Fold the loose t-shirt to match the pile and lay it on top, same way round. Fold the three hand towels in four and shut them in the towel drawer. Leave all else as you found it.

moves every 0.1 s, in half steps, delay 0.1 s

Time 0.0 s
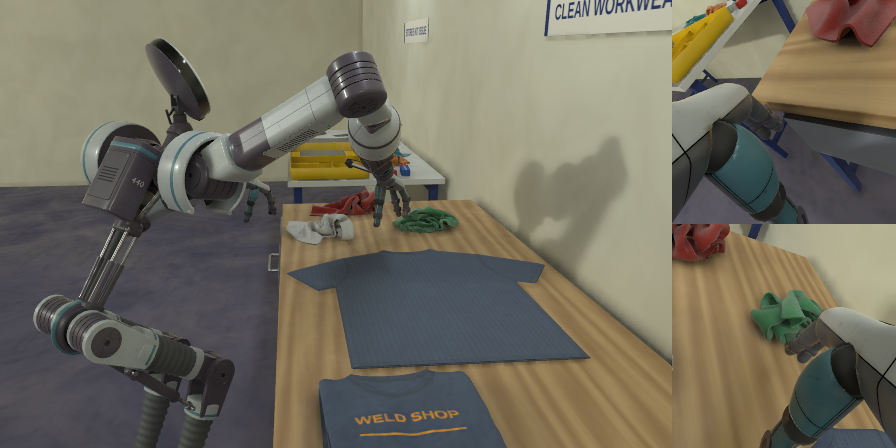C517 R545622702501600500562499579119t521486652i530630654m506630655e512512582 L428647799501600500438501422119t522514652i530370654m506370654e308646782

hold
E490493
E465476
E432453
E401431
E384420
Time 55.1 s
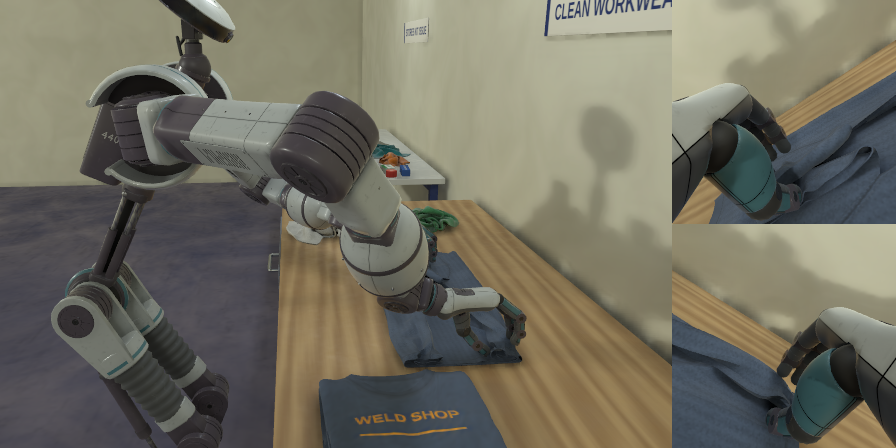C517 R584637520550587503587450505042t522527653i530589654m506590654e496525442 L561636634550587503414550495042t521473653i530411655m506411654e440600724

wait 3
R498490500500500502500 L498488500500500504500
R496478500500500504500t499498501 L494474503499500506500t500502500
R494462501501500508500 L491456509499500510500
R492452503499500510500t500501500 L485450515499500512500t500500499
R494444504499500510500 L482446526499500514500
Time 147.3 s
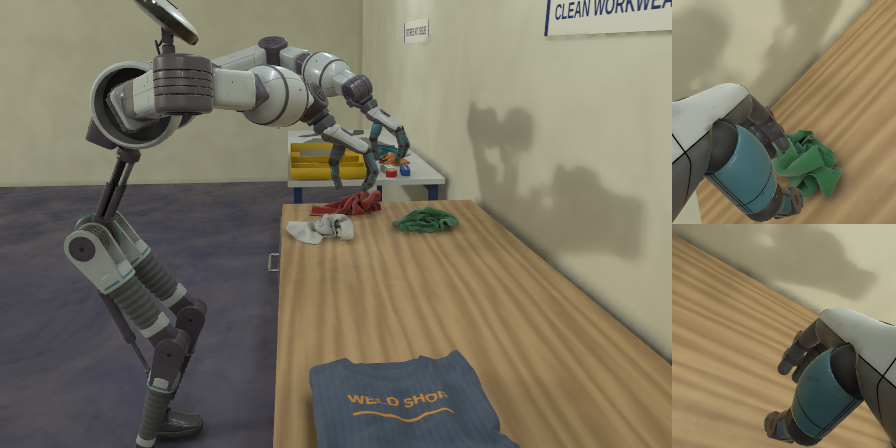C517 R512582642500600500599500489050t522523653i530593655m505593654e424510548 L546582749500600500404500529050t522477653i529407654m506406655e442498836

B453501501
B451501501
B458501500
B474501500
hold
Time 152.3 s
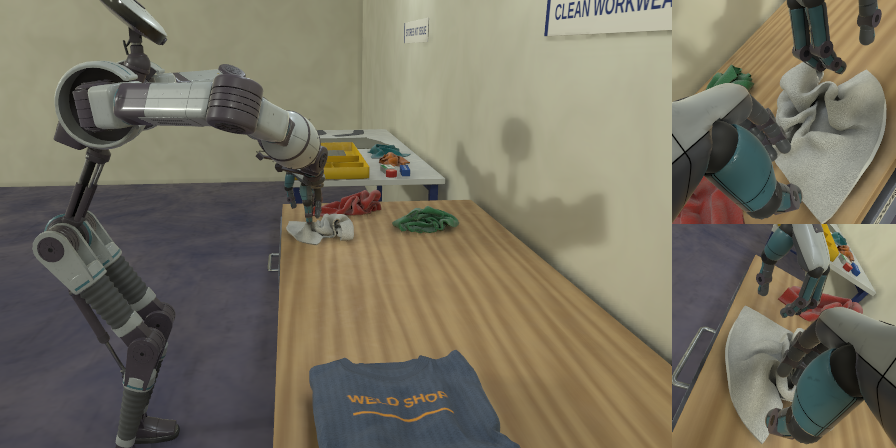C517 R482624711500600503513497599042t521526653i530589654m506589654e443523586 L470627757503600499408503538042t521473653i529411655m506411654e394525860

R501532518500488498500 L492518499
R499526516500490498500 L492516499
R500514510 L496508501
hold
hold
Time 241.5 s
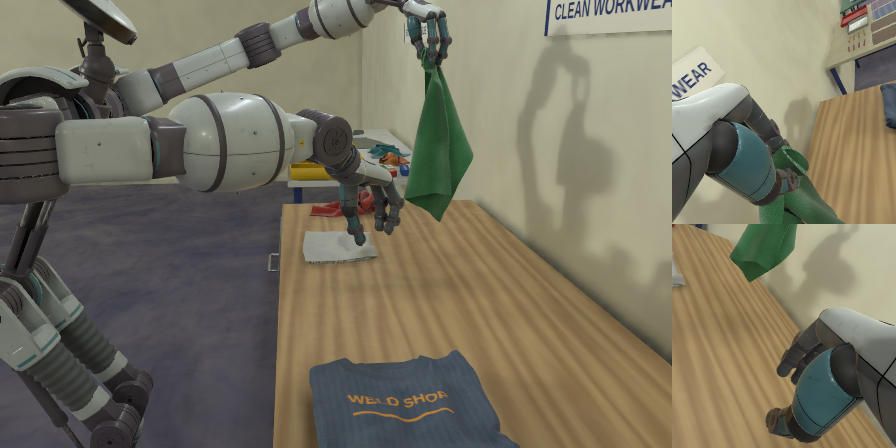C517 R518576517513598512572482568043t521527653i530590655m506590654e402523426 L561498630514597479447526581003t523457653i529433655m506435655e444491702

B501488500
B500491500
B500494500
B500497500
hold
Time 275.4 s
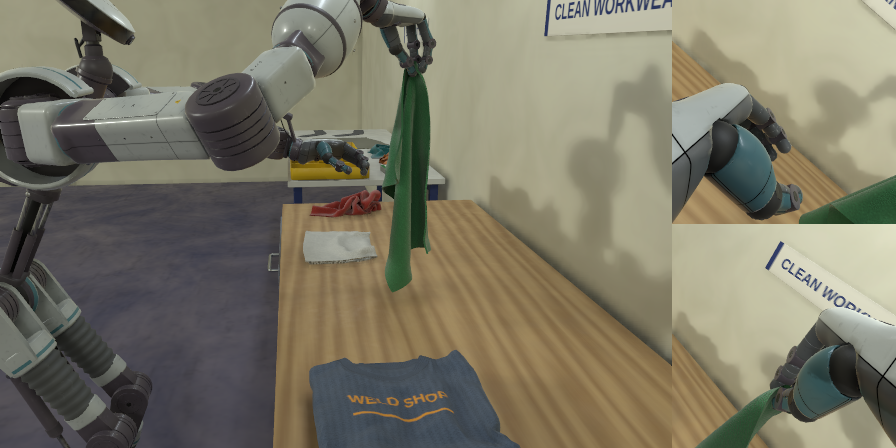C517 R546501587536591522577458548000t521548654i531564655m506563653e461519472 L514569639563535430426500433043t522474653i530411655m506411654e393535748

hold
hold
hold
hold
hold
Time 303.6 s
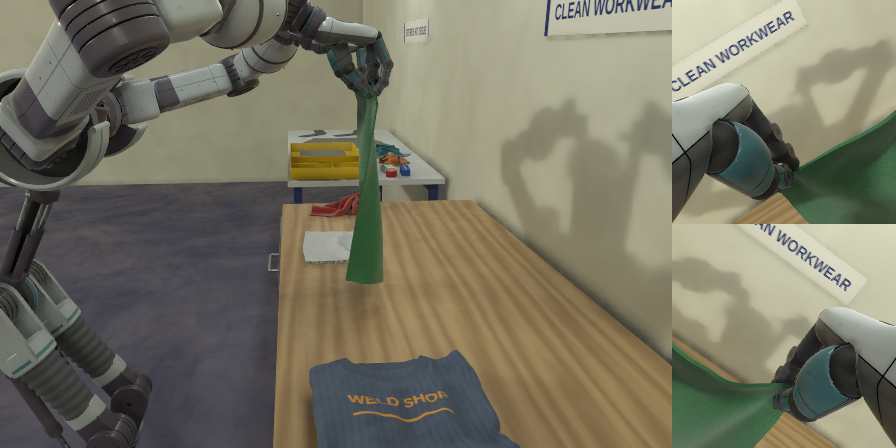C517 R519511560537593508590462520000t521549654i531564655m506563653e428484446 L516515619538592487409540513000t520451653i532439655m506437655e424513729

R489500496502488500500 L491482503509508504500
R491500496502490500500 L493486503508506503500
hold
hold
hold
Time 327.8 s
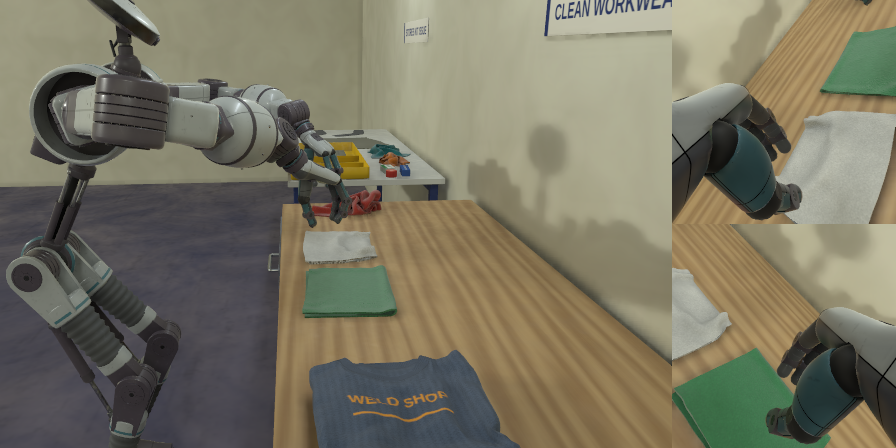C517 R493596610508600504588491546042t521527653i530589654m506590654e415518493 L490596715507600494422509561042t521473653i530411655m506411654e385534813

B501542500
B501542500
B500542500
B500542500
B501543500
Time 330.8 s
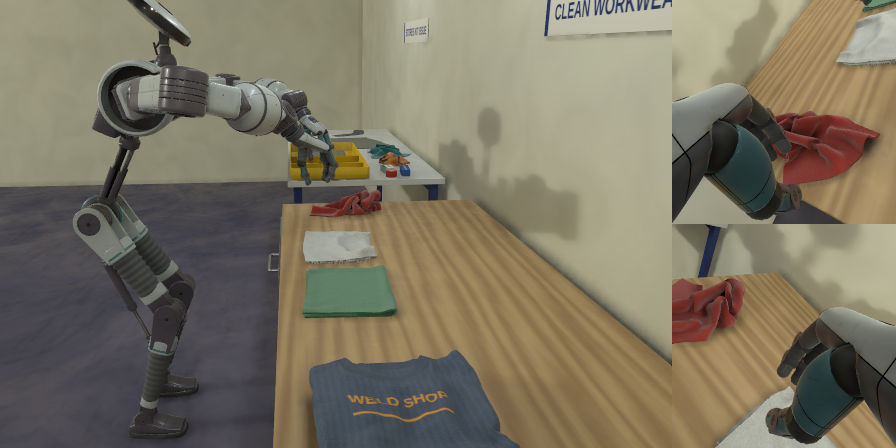C517 R486596729508600504589491546042t521527653i530589654m506590654e408518613 L483596834507600494422509562042t521473653i530411655m506411654e379534933

B500523500
B501521500
B501519500
B500518500
B500516500
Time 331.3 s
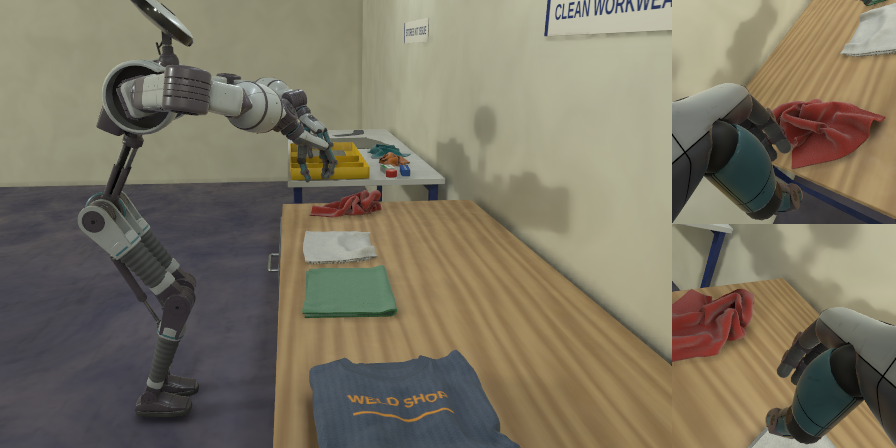C517 R486596741508600504588491546042t521527653i530589654m506590654e407518625 L483596845507600494422509562042t521473653i530411655m506411654e379534945

B500514500
B500512500
B500510500
B500508500
B500507500
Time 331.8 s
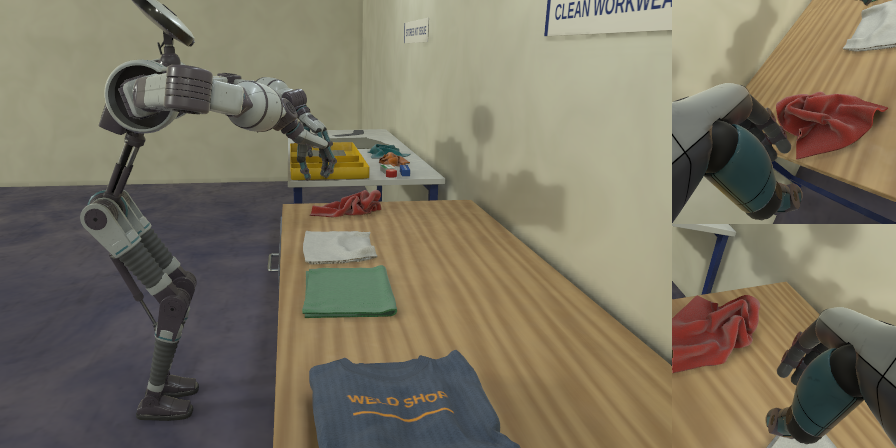C517 R485596747508600504588491546042t521527653i530589654m506590654e407518632 L482596852507600494422509562042t521473653i530411655m506411654e378534952

B500505500
B500503500
hold
hold
hold
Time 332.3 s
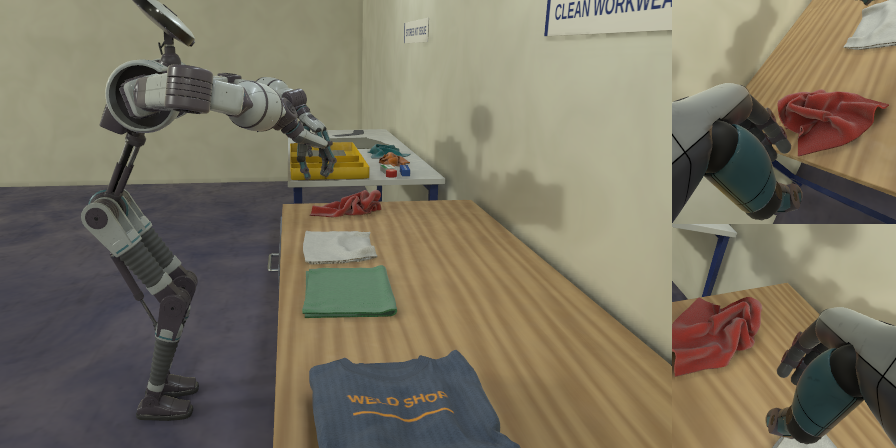C517 R485596749508600504588491546042t521527653i530589654m506590654e407518634 L482596854507600494422509562042t521473653i530411655m506411654e378534954

R499502504500498500500 L502502498500504500500
R500504512500494500500 L507504497500510500500
R499506518500492500500 L511506496500514500500
R501508520500492500500 L513506494500516500500
R500510522500490502500 L516506493500520500500
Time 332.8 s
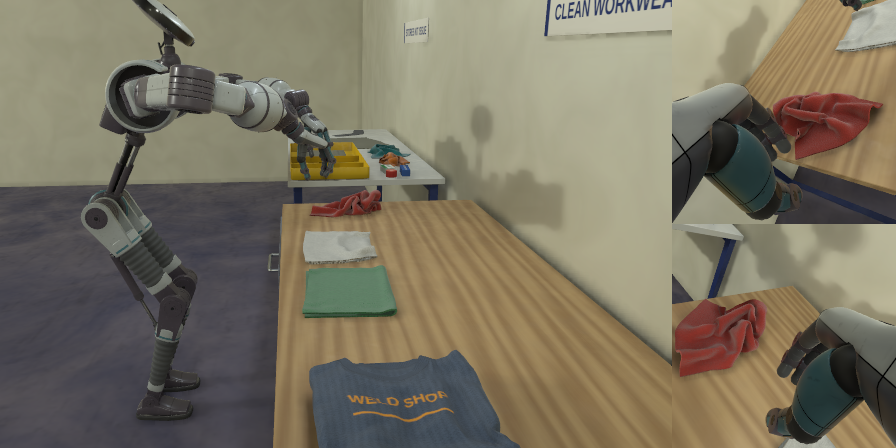C517 R485597751508600504587491549042t521527653i530589654m506590654e408518635 L483597853507600494427509567042t521473653i530411655m506411654e380534953

R498512526500488502500 L516506489502522500500
R497514530500486502500 L519510487502526500500
R498514532500484500500 L520512487502528500500
R500514535498482500500e529492521 L522512488500530502500
R498514536500482502500e530490524 L522510488500530502500e540506481
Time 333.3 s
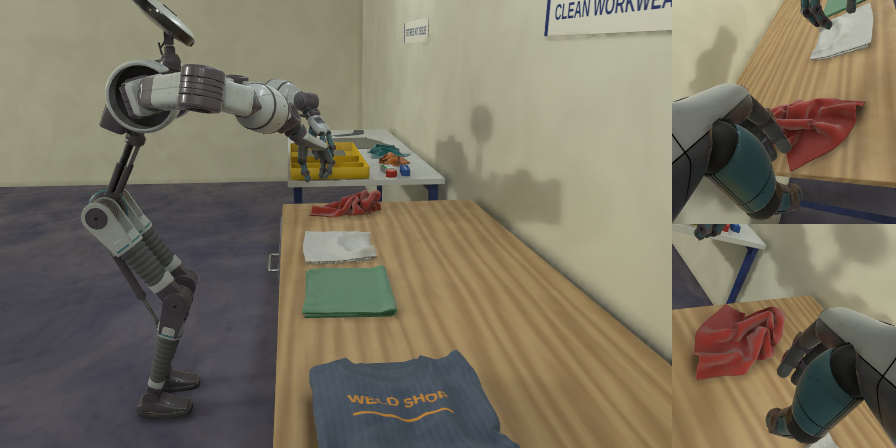C517 R485600759507600504580492559042t521527653i530589654m506590654e414518639 L488599850505600494443508582042t521473653i530411655m506411654e387536950

R498516536500484502500e532492528 L522510488500530500500
R498514536500484500500 L522508488502530500500
R496516536500484502500 L521514485502532500500
R498516536500484502500 L521512485502532500500
R500514535500482502500 L522510488502530500500
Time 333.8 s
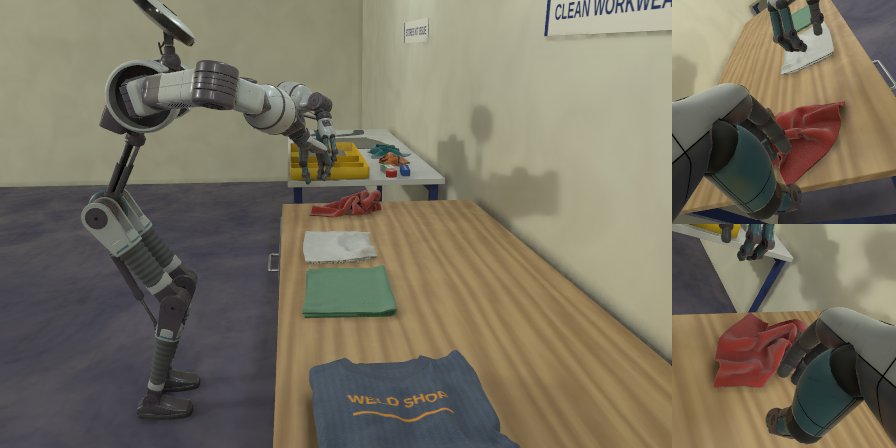C517 R484604768505600504570494571042t521527653i530589654m506590654e422516645 L493602846503600494469507595042t521473653i530411655m506411654e397539944

R498516536500482502500 L520512487502530500500
R498514534500482500500 L520512487502530500500
R498516534500482500500 L520512487502530502500
R499516530500482502500e527490529 L519512487502530502500e545508465
R497518530500482502500e527488531 L519514487502532500500e545506463
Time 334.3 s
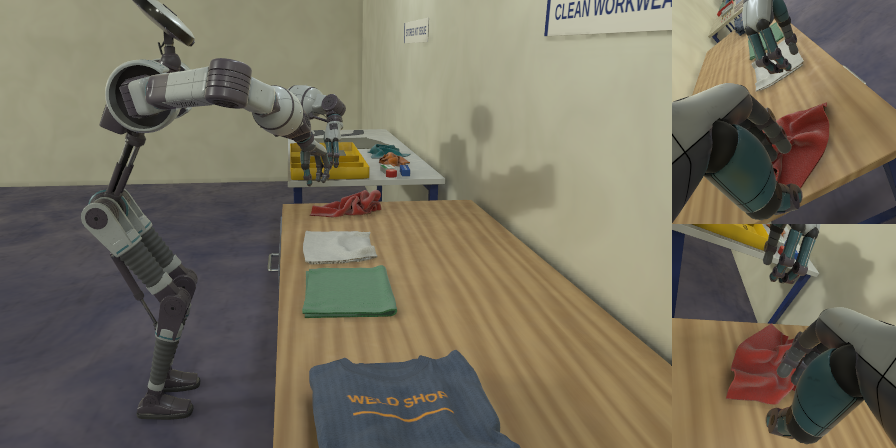C517 R483608777503600503558495581042t521527653i530589654m506590654e429515652 L499605843501600494495506600042t521473653i530411655m506411654e408543937

R499518530500482500500e527492531 L519512487502532500500e543506463
R497522530500484502500 L517514487502530500500e543508461
R499522530500486502500 L514514488502530500500
R499522530500490500500 L516516489502530500500
R499528528500490500500 L517522483502530500500
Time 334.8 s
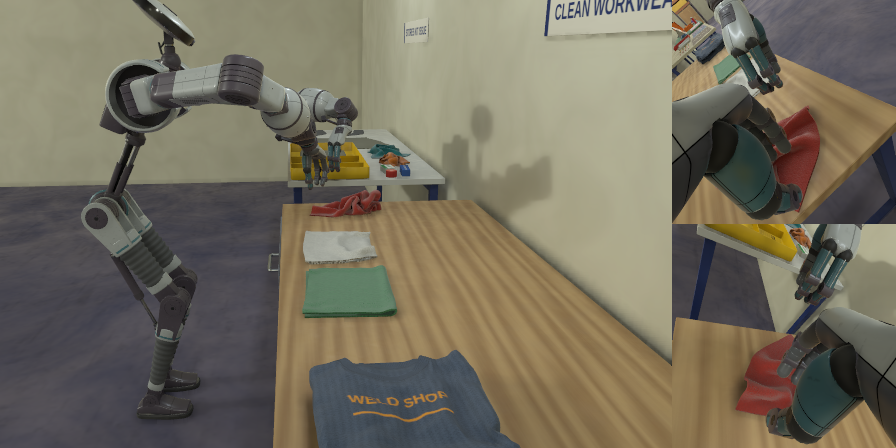C517 R483613785502600503545497589042t521527653i530589654m506590654e436513661 L503608840500600495523505597042t521473653i530411655m506411654e419545927

R499528526500490500500 L522528477502530500500
R500528524502490500500 L523536476502530500500
R500532522502490500500 L521542475502532500500
R501534520500490500500 L517544474502530500500e543514442
R501530520500490498500e520508528 L512542476502530500500e538510446
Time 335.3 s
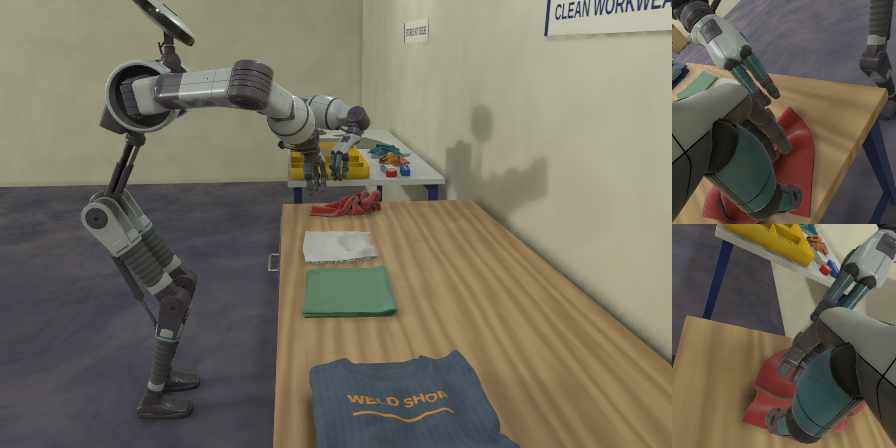C517 R483621792501600503537497593042t521527653i530589654m506590654e442517667 L508617835498600496549504587042t521473653i530411655m506411654e430550914

R499528518500492498500 L510540479502528498500e531512451
R499524518500492500500 L509536481500524498500e526514454
R499522516500492500500 L507530483500520500500
R500520512500494500500 L504528487502518500500
R499518508500496500500 L504526489502516500500
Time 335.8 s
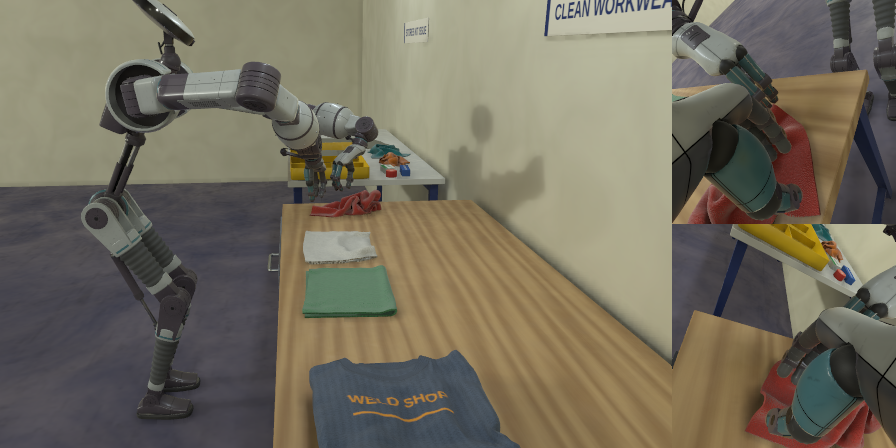C517 R483628796501600503530497595042t521527653i530589654m506590654e447519674 L510626830497600496567504574042t521473653i530411655m506411654e438554901

R501512506502496500500 L504518490500512500500
hold
R500502502 L500502500
L500500500502500498500
L500500500
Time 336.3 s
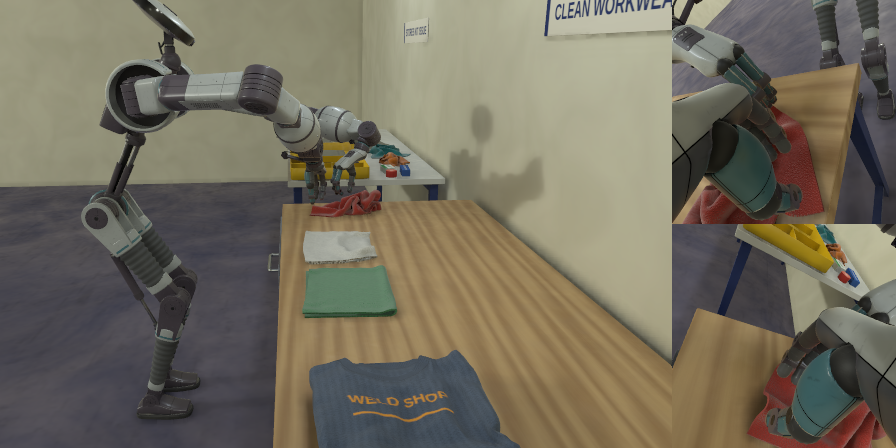C517 R483630798501600504528496596042t521527653i530589654m506590654e448521676 L511630828497600497572504569042t521473653i530411655m506411654e440556896

hold
hold
hold
R502510500 L500510500
R502518498 L500520500
R503528496 L500530500
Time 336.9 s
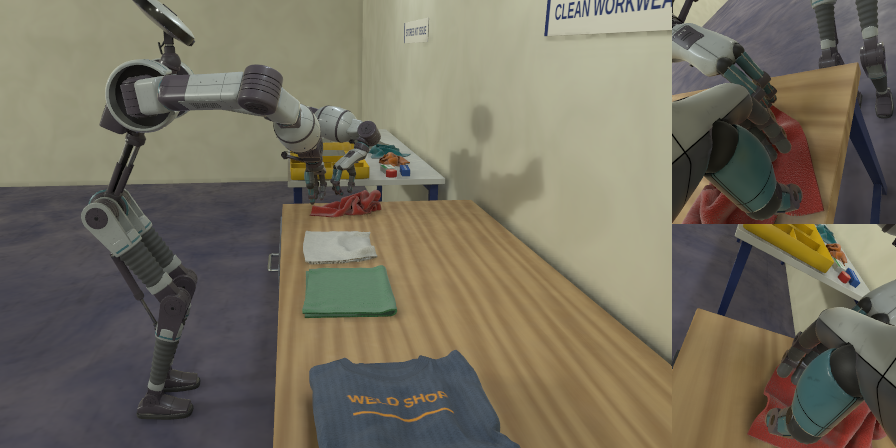C517 R483630798501600504528496596042t521527653i530589654m506590654e448521676 L511630828498600498572503569042t521473653i530411655m506411654e440556896

R505530497 L500530500
R504534499 L500532500
R502532498 L500532500e501510492
R502528498 L500528500e503508494
R500524498e505510507 L500522500e501508496
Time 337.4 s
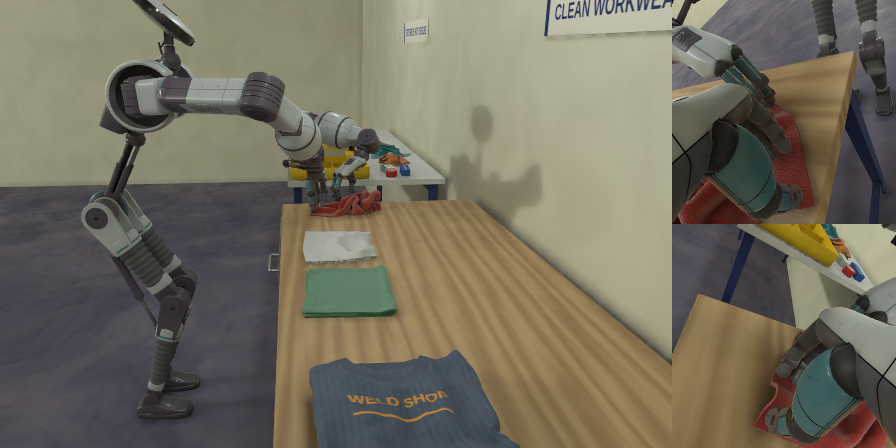C517 R484638797501600504528496596042t521527653i530589654m506590654e449527677 L511638828497600498572503569042t521473653i530411655m506411654e440560894

L500514500e500506498
R500506500
hold
R500506500500500500500 Lt500501501
Rt501499501 L500506502
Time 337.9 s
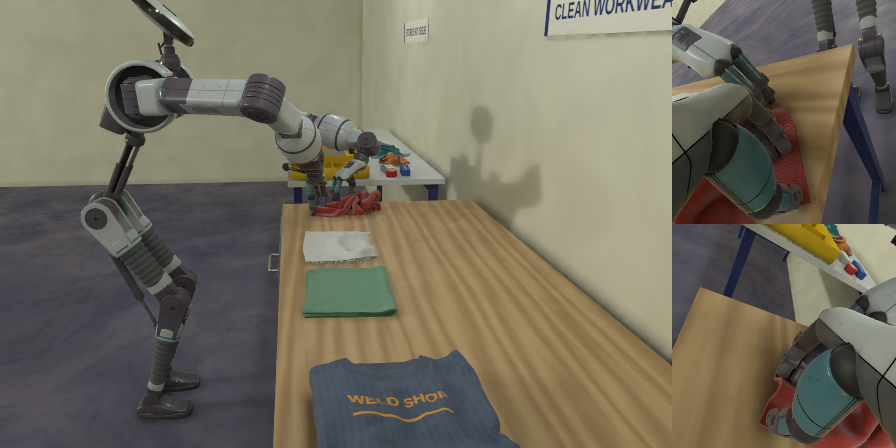C517 R484641797501600503528496596041t521527653i530589654m506589654e449527678 L511641828498600498572503569042t521473653i530411655m506411654e441560893

Ri500501501
Rt501500500i500500501m500499500 Lt500499500i500502500m500501500
Rt501504500i500496500m500496500 Lt500495500i500505500m500505500
Rt501505500i500494499 Lt500494500i500505500
R502506500i500493499m500496500 L500506500i500506500m500505500
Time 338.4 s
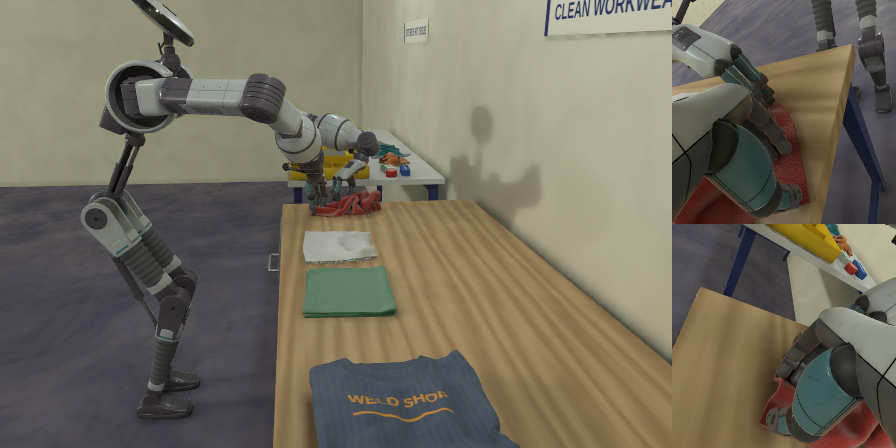C517 R484641797501600503528497596039t521528653i529587655m506587654e449527678 L511640828498600498572503569038t521472654i530414655m506414654e441560894

Rt501505500i500495500m500496500 Lt500494500i500506500m500505500
Rt500505500i500496500m500496500 Lt501494500i500506500m500505500
Rt500505500i500496500m500496500 Lt501494500i500506500m500505500
Rt500505500i500495500m500496500 Lt500494499i500507499m500505500
Rt500506500m500496500 Lt500494499i500507499m500505500
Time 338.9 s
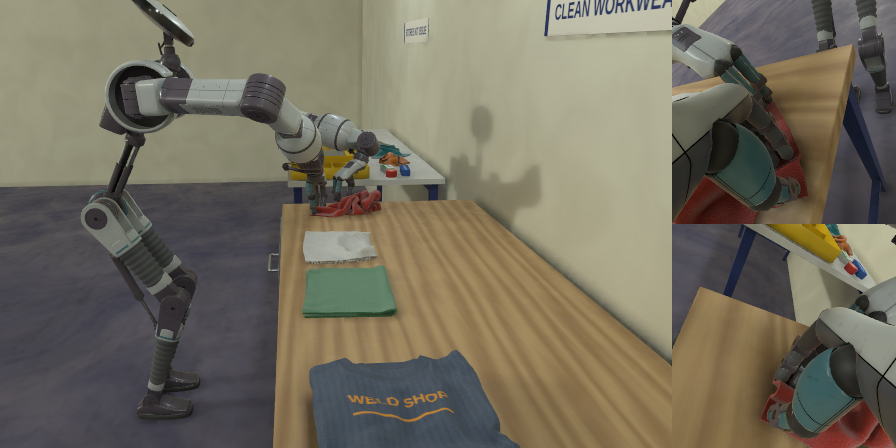C517 R484641797501600503528497596027t521533654i529580654m506581654e449527678 L511640828498600498572503569023t521464654i530421655m506421654e441560894

Rt500506500i500495500m500496500 Lt500494500i500507500m500505500
Rt500506500i500495500m500495500 Lm500505500
Rt501506500i500495500m500495500 Lt500496500i500507499m500505500
Rt501507500i500494500m500495500 Lt500494500i500509499m500505500
Rt501507500i500493500m500495500 Lt500494500i500504499m500505500
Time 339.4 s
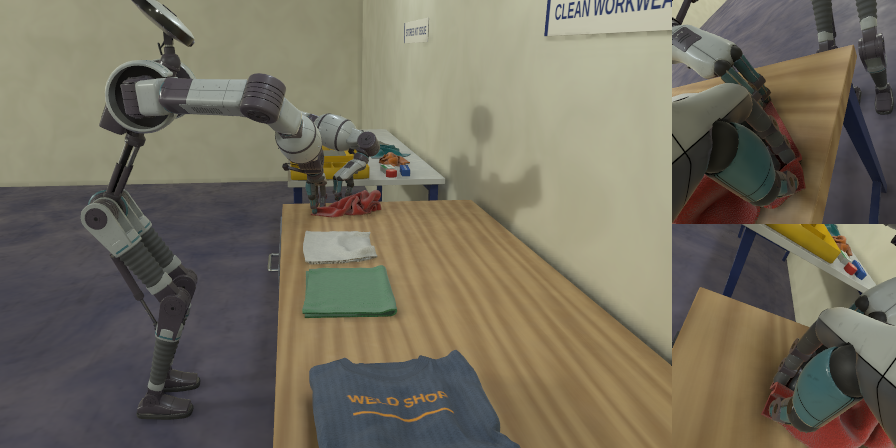C517 R484641797501600503528497596015t521539654i529574655m506575655e449527678 L511640828498600498572503569010t521458654i530427655m506429655e441561893

R500508500t500507499i500492499m500495500 Lt500494500m500505500
Rt500508499i500491499m500494500 Lt500493500m500506500
Rt500502499i500496499m500494500 Lt501493499m500506499
Rm500494499 Lt501497499m500507499
Rm500496499 Lt502486496i500510497m500505497
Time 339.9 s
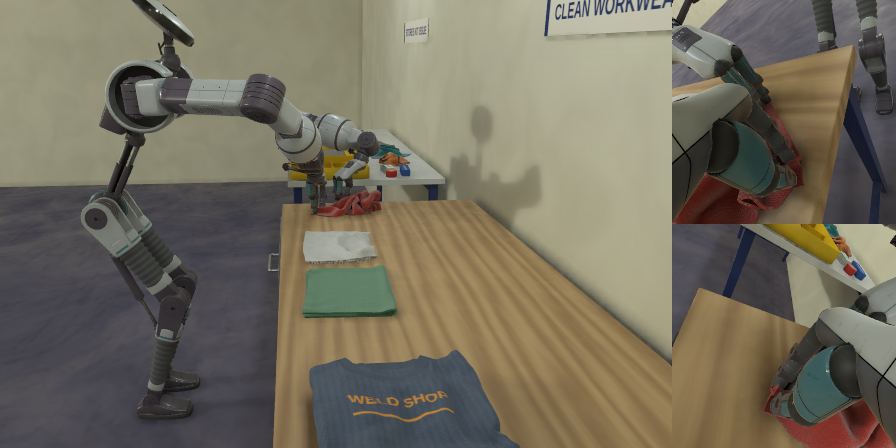C517 R484640797501600504528496596007t521543654i529571656m506569656e449528678 L511640828498600498572503569003t521453655i530427656m506434656e441560894

Rt502513496i500488496m500496497 Lt503477492i500516495m500508496
Rt503523493i500482494m501493496 Lt504469488i499520492m501510494
Rt504530489i499477491m501491495
Rt503528490
hold
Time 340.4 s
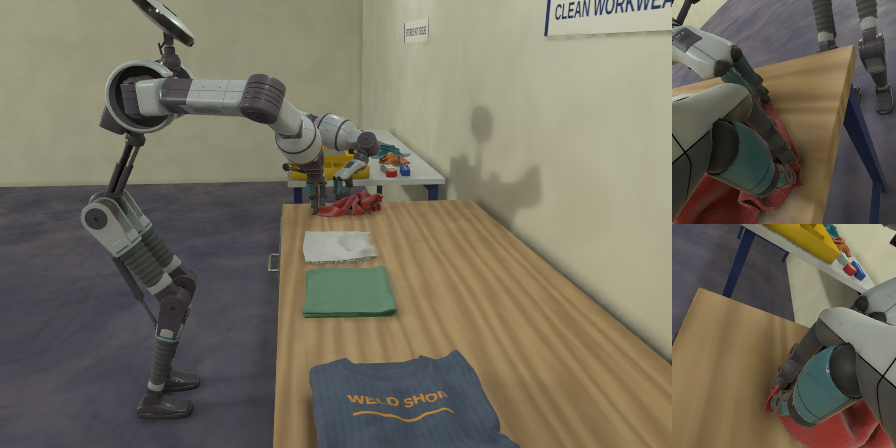C517 R484641797501600504528496596002t521546653i528568656m506568654e449528678 L511640828498600497572503569000t520451654i529430655m506434655e441561894

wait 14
R500498498 L502498502
R500488498 L502488502
R500476498 L502476502
R500464498 L502464502
R503458496500502500500 L500458500500498500500
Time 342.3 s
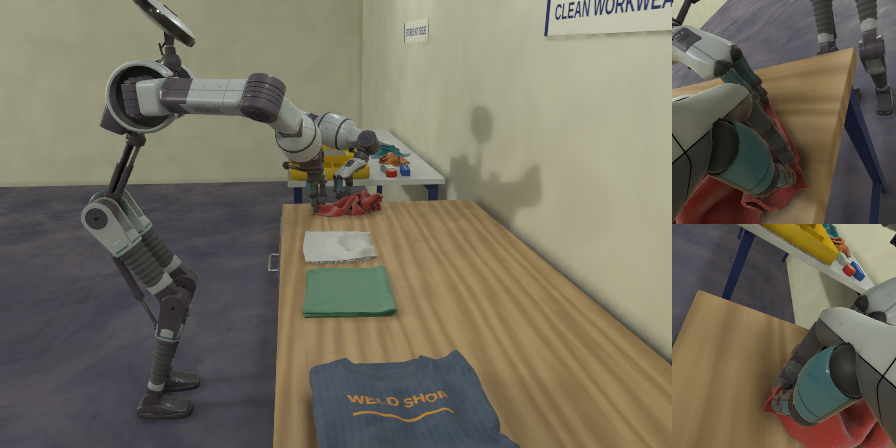C517 R484638797501600504528496596001t520546653i527569656m506568654e449526677 L511638828498600498572503569000t520451654i529430655m506434655e440560894

R503458494e493470493 L498458498500496500500
R505460493500504500500 L498458498500492500500
R507458493498508500500 L498458498500488500500e492476523
R508462491498508502500 L496460497500486500500e492478525
R507460493500508500500 L496458497500488500500e492480523
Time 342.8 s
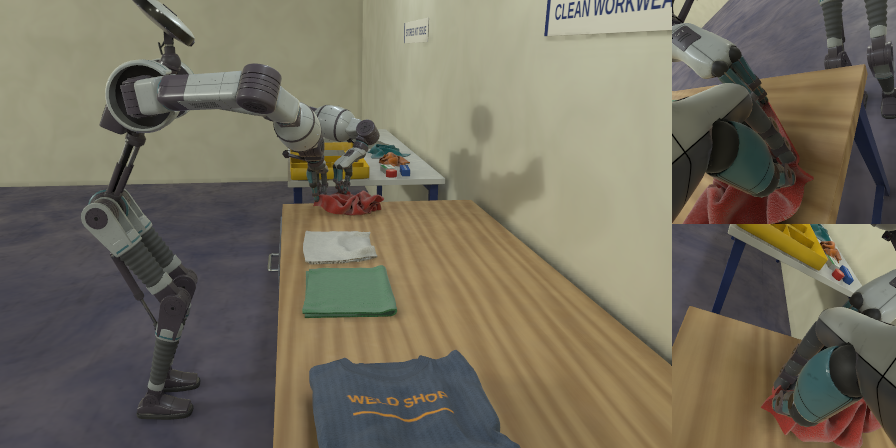C517 R485627796502600503531496595001t520546653i527569655m506568654e447520674 L510628827498600498568503573000t520451654i529430655m506434655e439555898

R508460491500506500500 L496458497498488500500e492482521
R508462491500506500500 L496460497498488500500
R509466495500506500500 L496468497500490502500
R503480496 L496478497500494502500
R503490496 L500488498
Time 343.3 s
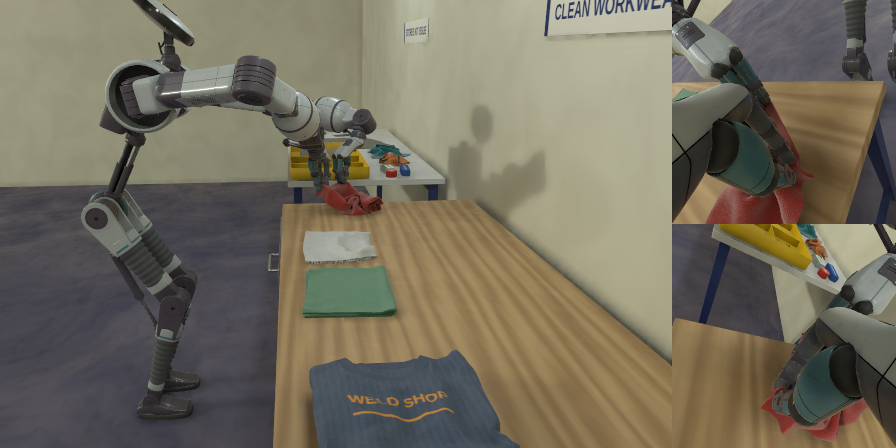C517 R487617794502600503537496593001t520547653i527568655m506568654e444514671 L509617827498600498560503580000t520451654i529430655m506433655e437550904

hold
hold
hold
hold
R504490499 L500490500500496500500
R507482495 L502480498500494500500
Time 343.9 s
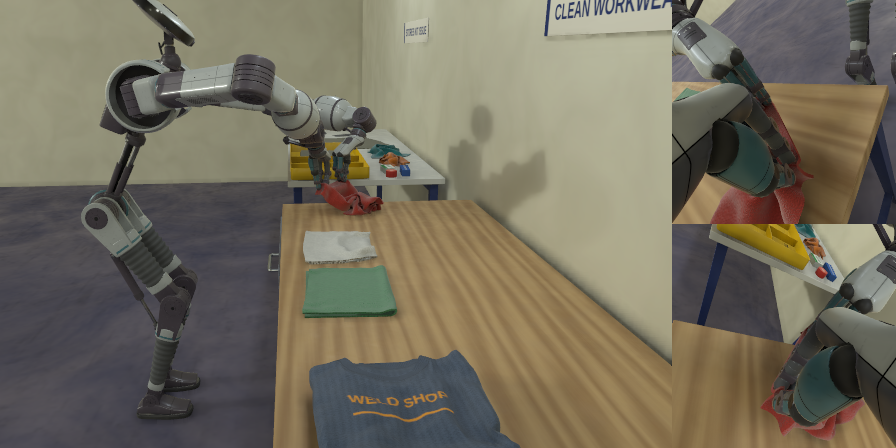C517 R488616793502600503538496593001t520547653i527568655m506568654e444514670 L509616826498600497560504580000t520451654i529430655m506433655e437550904

R509472493 L505470497500494500500
R509470493 L505466495500492500500
R514462492e493480495 L507460495500490500500e499478508
R518458491e491478492 L507454495500490500500e499474508
R520450489e488478490 L507446495500488500500e499472508
